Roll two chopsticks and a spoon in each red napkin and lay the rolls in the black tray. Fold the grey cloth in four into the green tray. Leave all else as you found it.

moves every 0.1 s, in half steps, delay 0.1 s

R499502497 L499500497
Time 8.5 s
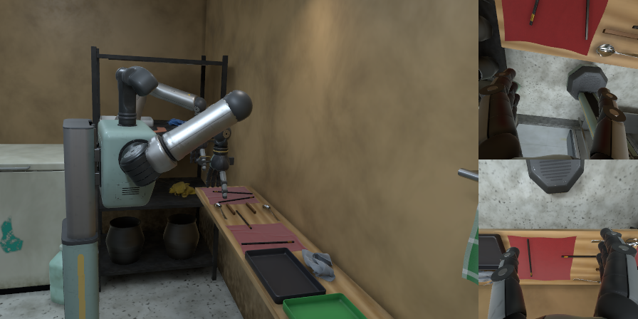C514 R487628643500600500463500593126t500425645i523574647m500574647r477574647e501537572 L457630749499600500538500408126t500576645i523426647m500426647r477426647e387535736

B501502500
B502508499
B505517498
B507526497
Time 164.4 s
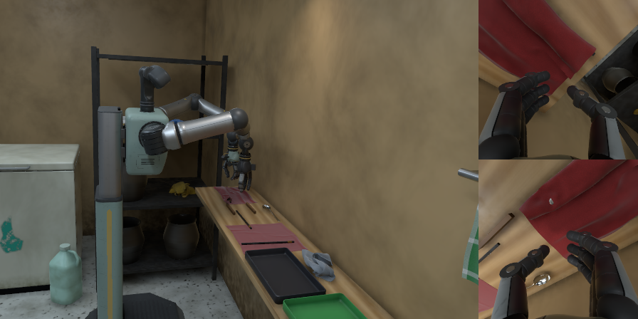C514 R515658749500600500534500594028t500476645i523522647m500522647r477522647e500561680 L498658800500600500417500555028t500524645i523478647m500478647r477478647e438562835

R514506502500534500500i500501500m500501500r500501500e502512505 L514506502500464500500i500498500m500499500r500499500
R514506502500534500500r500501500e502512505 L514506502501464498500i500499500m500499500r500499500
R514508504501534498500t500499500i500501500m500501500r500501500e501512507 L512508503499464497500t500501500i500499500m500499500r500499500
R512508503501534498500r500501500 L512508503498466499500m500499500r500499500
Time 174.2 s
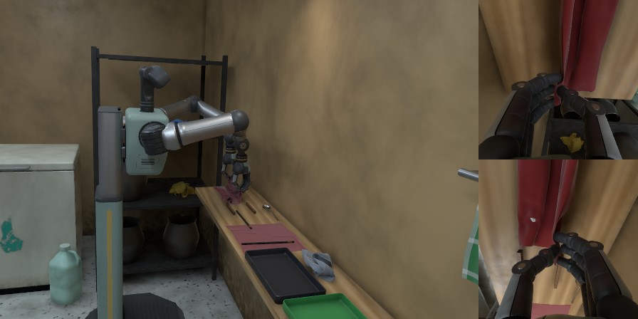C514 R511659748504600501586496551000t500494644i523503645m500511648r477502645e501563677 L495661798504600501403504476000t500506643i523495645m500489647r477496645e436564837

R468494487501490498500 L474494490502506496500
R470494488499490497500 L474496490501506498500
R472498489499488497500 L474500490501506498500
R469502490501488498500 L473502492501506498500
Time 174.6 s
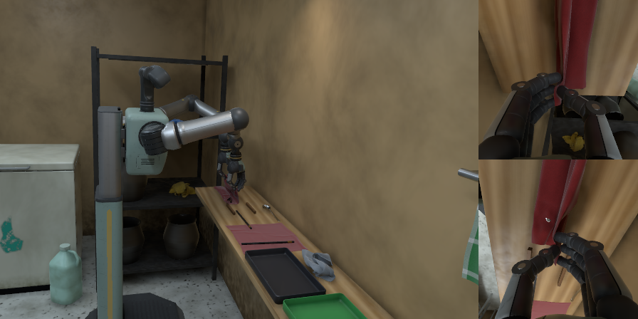C514 R503657745507600502581494558000t500494644i523503645m500511648r477502645e501560674 L489659796506600502402507481000t500506643i523495645m500489647r477496645e432563840

R468506489501488498500 L474504490504506497500i500501500
R470510488500488496500 L474506490504506497500
R470512488500488496500 L476510491502506496500
R470512488499488497500 L476510491501506498500
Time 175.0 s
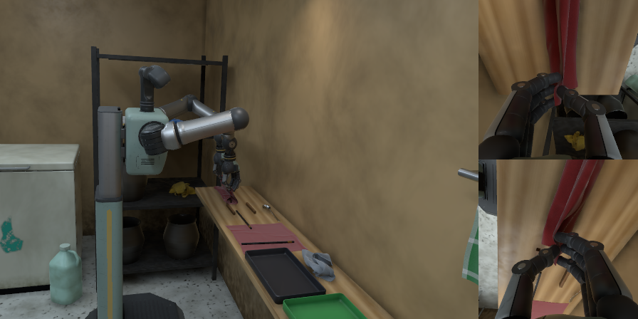C514 R497658743509600503575491566000t500494644i523504645m500511648r477502645e501561674 L484660794509600503401509485000t500506643i523495645m500489647r477496645e430564842

R472512489499488497500e498498504 L477510493501506498500
R474514490500490496500e498496504 L477510492502504496500
R476514491502492496500e498500504 L479512492502504496500
R476516491502490496500 L481514493502504496500
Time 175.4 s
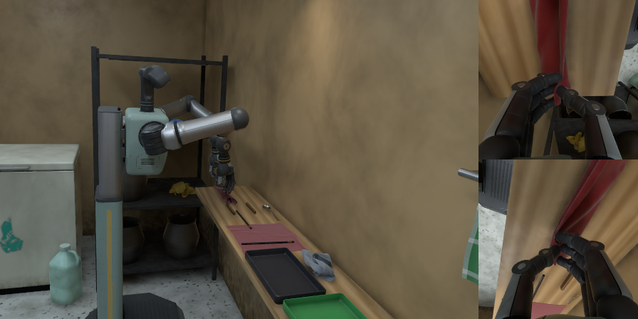C514 R491661742512599503569490571000t500494644i523505645m500511648r477502645e501561674 L479662792511599504401512489000t500506643i523495645m500489647r477496645e428565843

R477518492499490497500 L483514494502504496500
R479518492499492497500 L481516493502504496500
R482518491500494496500 L483516494502504496500
R484518492500494496500 L485514495502504496500
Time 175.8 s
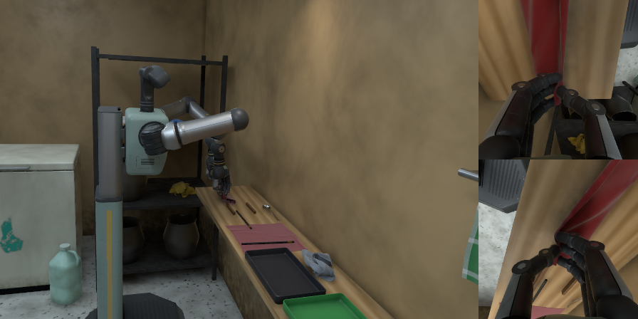C514 R487664741513599504565488575000t500494644i523505645m500511648r477502645e501562676 L476664791514599504401514492000t500506643i523495645m500489647r477496645e428567844

R484518492500494496500 L486512496e502498496
R486516493501494498500 L488512497503502499500e503498499
R492510494501496498500 L493508497e502502501
R497504496 L496504498501502498500
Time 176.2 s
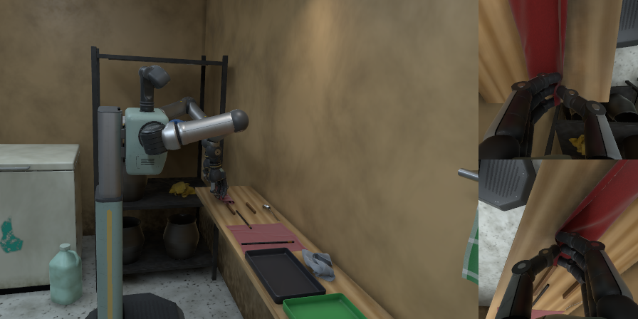C514 R484668740516599505561486578000t500494644i523506646m500511648r477502645e502564677 L473667790516599505401516495000t500506643i523495645m500489647r477496645e428568844

L498500499
L498500499500500500500
hold
R498502495t500506497i500497499m500492497r500501500 Lt500495498i500500499m500506498r500499500
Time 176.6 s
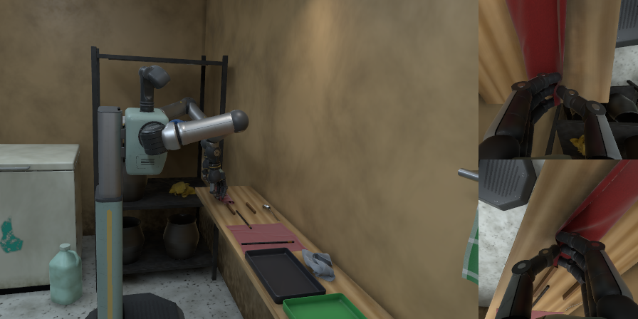C514 R484668740516598505561486578000t500494644i523506646m500511648r477502645e501564678 L473667790516599505401516495000t500506643i523495645m500489647r477496645e428568844

R498502495499500502500t500502499i500499500m500494498r500503501 L496502498499500502500t500500501i500498500m500504499r500497501
R498502495498500504500t500494501i500504501m500500499r500508502 L495502497t500507502i500493502m500499500r500493502
R498502495498500504500t500496501i500501500m500497499r500505502 L495502497500500504500t500505502i500496502m500501500r500495502
R495502496498500504500t500493501i500504500m500501499r500507501 L495502497500500504500t500509501i500494501m500497500r500494501
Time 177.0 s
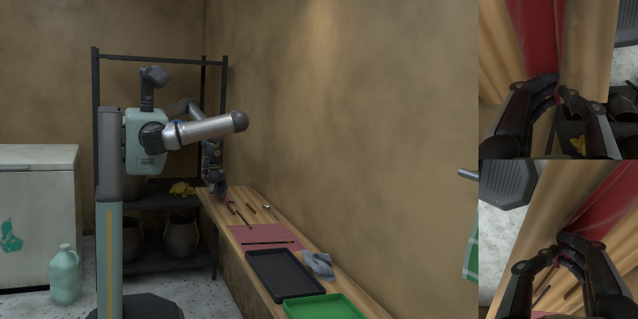C514 R484668739514599504561488578001t500491644i523509647m500510647r477507646e502564677 L472668790514599505401514495003t500510644i523490646m500489647r477491646e428568844

R495502496500500504500t500497501i500501500m500499500r500502501 L495502496498500504500t500503500i500499500m500499500r500499500
R495504496499500506500t500495501i500504500m500503500r500504500 L495504497497500505500t500504500i500496500m500497500r500496500
R494504495497500505500t500499500i500501500m500501500r500501500 L493504497497500505500t500501500i500499500m500499500r500499500
R493504497498500504500t500496500i500504500m500504500r500504500 L491504496498500504500t500504500i500496500m500496500r500495500
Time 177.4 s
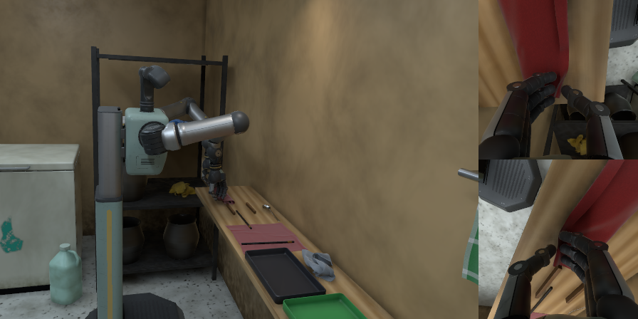C514 R483669738510599503561491578007t500487645i523512647m500511647r477511647e502565676 L471668790511599503401511495010t500514645i523487647m500487647r477487646e428568844

R490502498500502504500t500499500i500500499m500501500r500501500 L489504495500500504500t500501500i500499500m500499500r500499500
R486504498499504506500t500497500i500503500m500504500r500504500 L485506495499500506500t500504500i500496500m500496500r500496500
R484504497499506506500t500499500i500501500m500501500r500501500 L483506494497500505500t500501500i500499500m500499500r500499500
R482504496497508505500t500496500i500504501m500504500r500504500 L480506495497500505500t500504500i500496500m500496500r500496500
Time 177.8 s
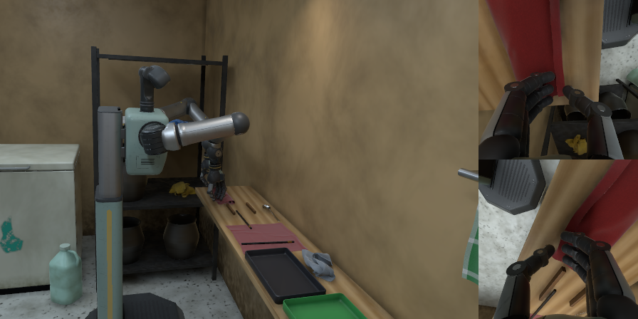C514 R480669738506600502564494577012t500485645i523514646m500514647r477514647e502566676 L468669789507600502400507495016t500517645i523484647m500484647r477484646e428569844

R482504496497508505500t500499500i500501500m500500499r500501500 L480504495499500506500t500501500i500499500m500499500r500499500
R482504496499504506500t500497500i500503500m500503500r500503500 L481504493499502506500t500504500i500496500m500496500r500496500
R483502494499498506500t500494500i500506500m500506500r500506500 L482502491497504505500t500506500i500494500m500494500r500494500
R486498493498494504500t500492500i500508500m500508500r500507500 L481498493497506505500m500495500
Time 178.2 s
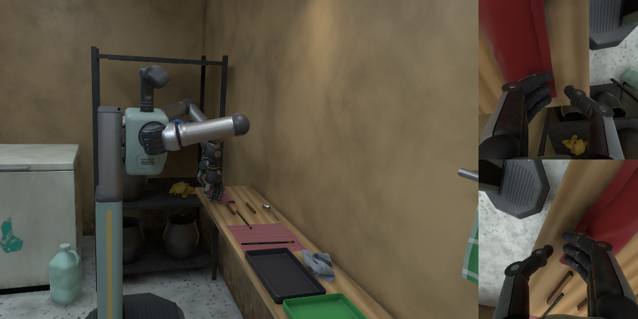C514 R476670737502600501566498575018t500481645i523517647m500517647r477517647e503567676 L464670787502600500400502496023t500521645i523480647m500480647r477480646e428569845

R486496496498492504500t500499500i500501500m500501500r500500499 L481496493500510504500t500501500i500499500m500499500r500499500
R490494498498488504500t500499500i500501500m500501500r500501500 L487494494501516503500t500503500i500498500m500498500r500498500e502486496
R497492496499486502500 L495492497499518502500t500501500i500499500m500499500r500499500
R502486496500484500500t500495500i500505500m500505500r500505500e495478497 L498486499500520500500t500504500i500497500m500497500r500497500
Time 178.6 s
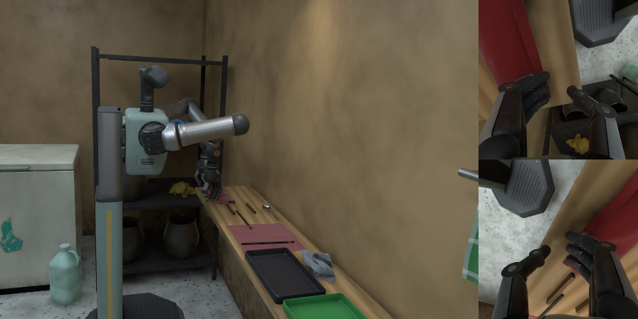C514 R474668736500600500560500580024t500478645i523520647m500520647r477520646e503566676 L462668787500600500400500507029t500524645i523477647m500477647r477477646e427568844

R503482499500482500500t500499500i500501500m500501500r500501500 L502480501500522500500t500501500i500499500m500499500r500499500
R504478500500478500500t500497500i500503500m500503500r500503500 L504478502500526500500t500503500i500497500m500497500r500497500
R507476499500476500500t500499500i500500499m500501500r500501500 L504478502500530500500t500501500i500499500m500499500r500499500
R509476500500474500500t500496500i500504500m500504500r500504500 L504478502500530500500t500503500i500497500m500497500r500497500
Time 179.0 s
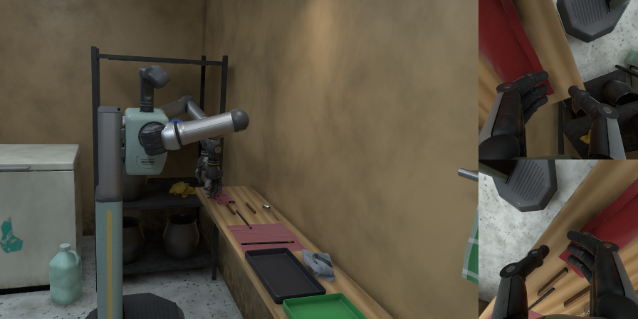C514 R476663736500600500546500589030t500475645i523523646m500523647r477523647e501561674 L463663787500600500404500526034t500526645i523475647m500475647r477475647e426565845

R508478502500474500500t500499500i500501500m500501500r500501500 L504478500500530500500t500501500i500499500m500499500r500499500
R508484502500474500500t500497500i500503500m500503500r500503500 L506482501503532499500t500503500i500497500m500497500r500497500
R508490502500474500500t500499500i500501500m500500499r500501500 L505490503502530501500t500501500i500499500m500499500r500499500
R508492502500472500500t500496500i500504500m500503500r500504500 L506494501500530500500t500503500i500497500m500497500r500497500e500488496
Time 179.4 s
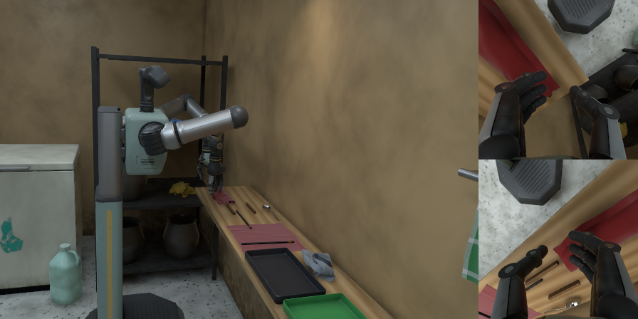C514 R478659737500600500527500596035t500473645i523526646m500526647r477526647e501558673 L464659788500600500412500548038t500529645i523473647m500473647r477473647e425563844

R508492502500472500500t500499500i500501500m500501500r500501500 L506494501500530500500t500501500i500499500m500500499r500499500
R506494501500472500500t500497500i500503500m500504500r500503500 L506492501500532500500t500503500i500497500m500497500r500497500
R508496502500472500500t500499500i500500501m500501500r500500499 L509494500500532500500t500501500i500499500m500499500r500499500
R507496503500472500500t500496500i500503500m500504500r500503500e496484500 L509496500501532498500t500503500i500497500m500497500r500497500
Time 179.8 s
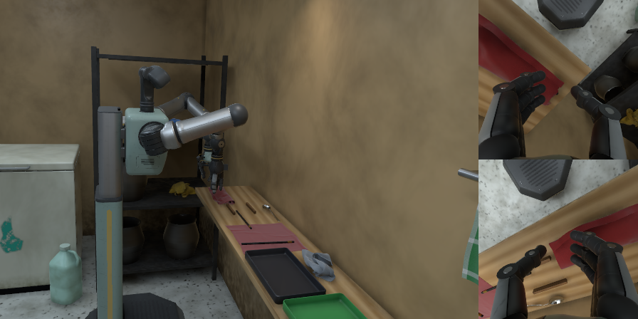C514 R480657738500600499506501600040t500471645i523528647m500528646r477528646e500556673 L466658788500600500426500568042t500531645i523471647m500471647r477470647e425561844

R507494503500470500500t500499500i500501500m500500501r500501500 L509494500501532498500t500501500i500499500m500499500r500499500
R507494503500468500500t500496499i500503499m500503500r500504500 L509494500500532500500t500503500i500497500m500497500r500498500
R507496503502468501500t500500499i500501500m500500499r500501500 L510496498500532500500t500501500i500500499m500499500r500499500
R507498503502470501500t500497500i500504500m500503500r500503500 L510496498500534500500t500503500i500497500m500497500r500497500
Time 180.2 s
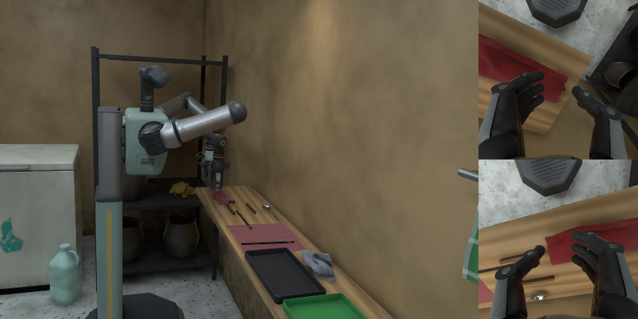C514 R482656739500600500481500598044t500468645i523530646m500530646r477530646e499554673 L468656789500600500446500584046t500532645i523469647m500469647r477469647e426560843

R509496504501470498500t500499500i500501500m500501500r500501500 L510496498502534501500t500501500i500499500m500499500r500499500
R509496504501468498500t500496500i500504500m500504500r500504500 L511496501503534499500t500503500i500497500m500497500r500497500e505486494
R507498503500466500500t500499500i500501500m500501500r500501500 L511498501501534498500t500501500i500499500m500499500r500499500e503488493
R507498503500468500500t500496500i500503500m500504500r500503500 L510498498500534500500t500503500i500497500m500497500r500497500
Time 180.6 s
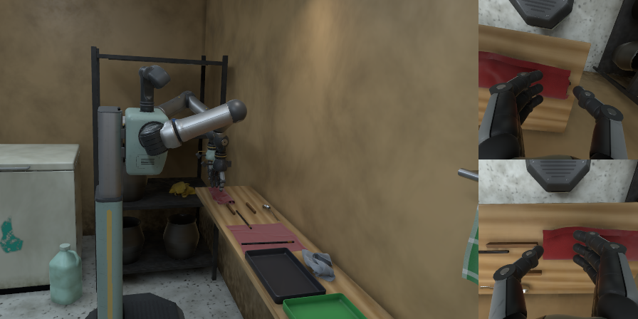C514 R484655740500600500461500592048t500466645i523533646m500532646r477533646e499553674 L471655789500600500466500594050t500534645i523467646m500467647r477467647e427559842

R506498505500468500500t500499500i500501500m500501500r500501500 L510498498500534500500t500501500i500499500m500499500r500499500
R506498505500468500500t500496500i500503500m500503500r500503500e492486507 L510498498500534500500t500504500i500497500m500497500r500497500
R507498503500468500500t500499500i500501500m500501500r500501500 L508498497500534500500t500501500i500499500m500499500r500499500
R507500503500470500500t500496500i500503500m500503500r500503500 L508498497500532500500t500503500i500497500m500497500r500497500
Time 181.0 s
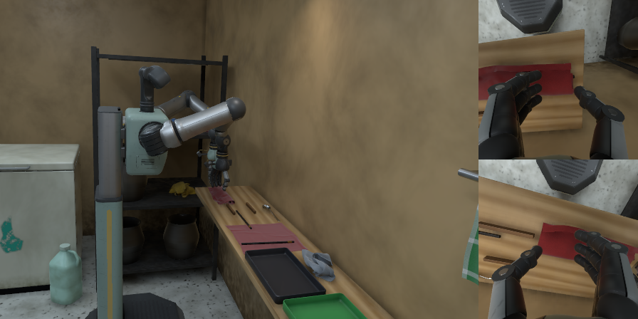C514 R486654741500600500437500578053t500464645i523535646m500535646r477535646e497550675 L473655789500600500495500600054t500536645i523465646m500465646r477465647e428557841

R506500505500468500500t500499500i500501500m500501500r500501500 L510500498501532498500t500501500i500499500m500499500r500499500
R506500505501470498500t500497500i500503500m500503500r500503500 L508502497501532498500t500503500i500497500m500497500r500498500
R505500504501470498500 L505502498500534500500t500501500i500499500m500499500r500499500e505490494
R505502503500470500500 L505500498500532500500t500503500i500498500m500497500r500497500
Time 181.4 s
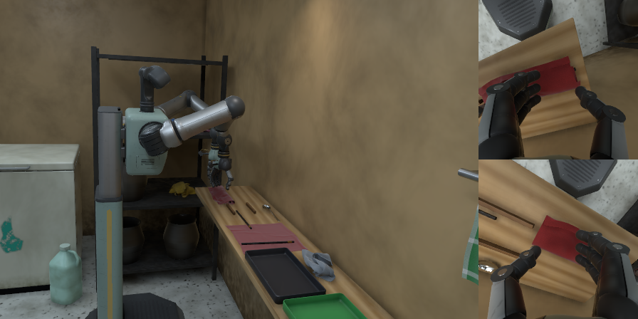C514 R488654743500600500423500563057t500462645i523537646m500537646r477537646e496549676 L475655789500600500517500599057t500538645i523463646m500463646r477463647e429557840

R505502503500468500500 L508500497500534500500t500501500i500500501m500499500r500499500
R505502504500468500500t500498500i500501500m500501500r500501500 L506502496500534500500t500503500i500497500m500498500r500497500
R504502506500468500500t500499500 L506502496501536498500t500501500i500499500m500500501r500499500
R503502508500466500500e493492510 L506502496501536498500t500503500i500497500m500497500r500497500
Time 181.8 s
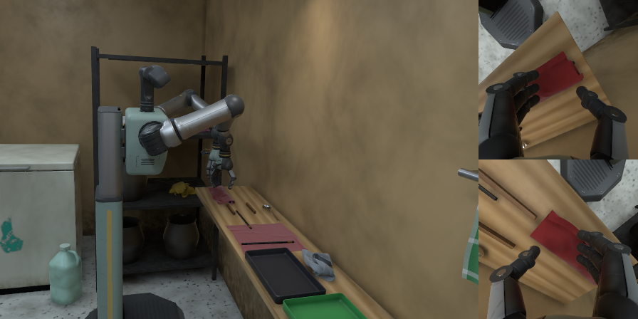C514 R489654744500600500408500539060t500460645i523538646m500538646r477538646e496548678 L477655788500600500546500589061t500540645i523461647m500461647r477461646e431556839

R504502506500466500500 L506502496500536500500t500501500i500500499m500499500r500499500
R506502507500468500500t500499500i500501500m500501500r500501500 L504502495500536500500t500503500i500498500m500497500r500498500
R506502507502468501500 L504502495500536500500t500501500i500499500m500499500r500500501
R504504506502468501500i500501500m500501500r500501500e491490509 L506502496503536499500t500503500i500497500m500498500r500497500e507490490
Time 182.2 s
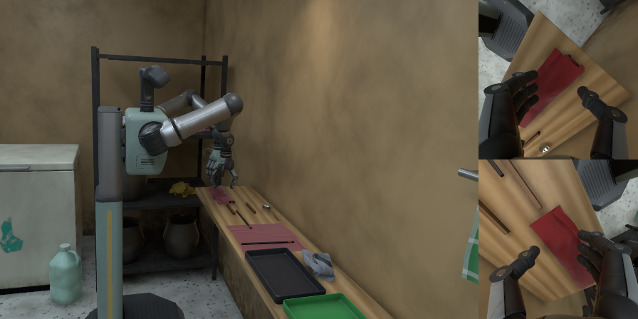C514 R490654746500600500402500518061t500460645i523538646m500538646r477538646e494547680 L479655788500600500566500575065t500541645i523460646m500459647r477459647e431556838

R504504506500468500500t500499500m500501500 L506504496503534499500t500501500i500499500m500500499r500499500
R501502507501470498500 L504502495500532500500t500504500i500497500m500497500r500497500
R502502505501472498500 L503502495500532500500t500501500i500499500m500499500r500500499
R502504505500474500500t500499500i500501500m500501500r500501500 L504502495500530500500t500503500i500497500m500497500r500498500
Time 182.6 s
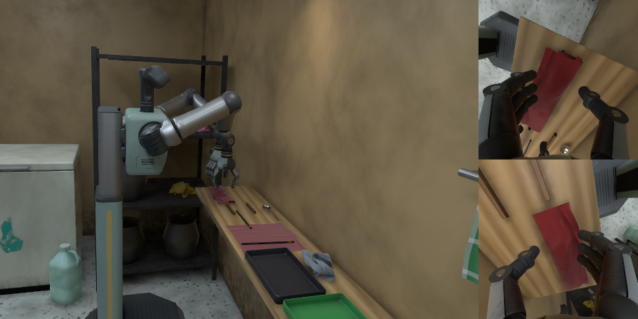C514 R491655748500600500400500491062t500459645i523539646m500539646r477539646e493545682 L480655787500600500585500553069t500544645i523457647m500457647r477457647e433554836

R502504505500476500500 L504504495500526500500t500501500i500499500m500499500r500499500
R502502505500478500500 L504504495500522500500t500503500i500497500m500497500r500497500
R503502504500482500500 L504502497501520498500i500498500m500498500
R502502501500488500500 L501500498501514498500
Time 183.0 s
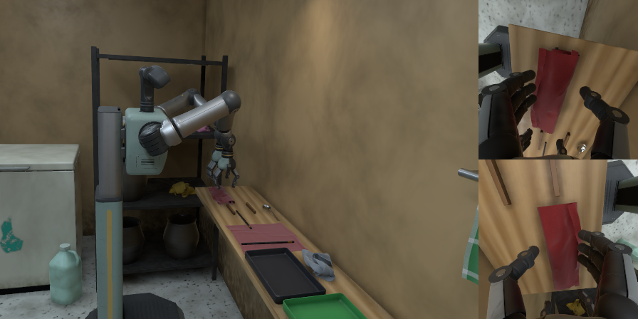C514 R492655749500600500403500475063t500459645i523539646m500540646r477539646e492544684 L481656787500600500593500537073t500546645i523455647m500455647r477455646e434554835

L499500497500506500500
hold
hold
R501512503 L498512499500502500500t500499500i500501500m500501500r500501500e504498497
